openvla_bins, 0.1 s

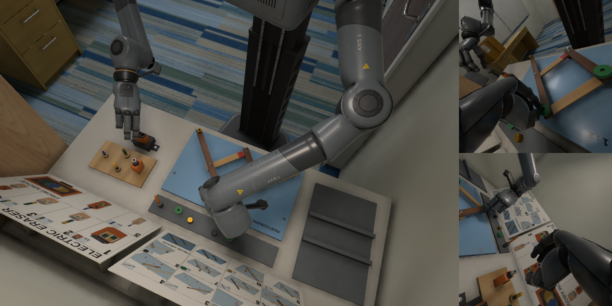R -284 -65 832, -20 80 57, 25 60 -76, 30, tips 17 23 123, 26 70 124, 6 70 124, -13 40 67. L -38 145 849, -6 47 88, 46 79 -40, 0, tips 16 -45 119, 25 -61 125, 6 -54 121, -14 -43 56. Base. Camera 1696, 3 -47 -88

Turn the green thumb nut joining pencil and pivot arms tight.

128 128 128 128 128 128 81 128 128 128 128 128 128 128 128 128 128 128 128 128 128 128 128 128 128 30 128 135 130 128 125 129 128 125 129 128 129 131 128 128 128
